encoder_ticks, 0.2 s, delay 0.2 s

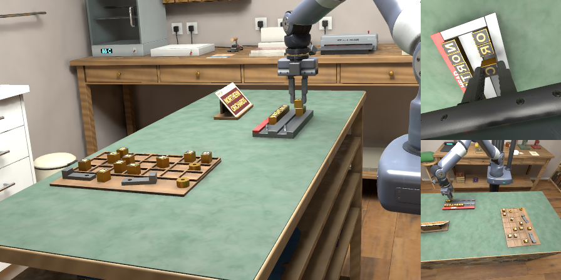R joints 43 57 56 0 66 -137, 489 -400 929, 0 0 -100, -100 -8 0, 23. Torso joints 541. Base. Camera 13 1096 1243, 45 -86 -26, -89 -45 -6
2537,2702,2690,2049,2800,484,23,541,0,0,2048

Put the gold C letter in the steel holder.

2534,2707,2684,2044,2805,483,0,541,0,0,2048
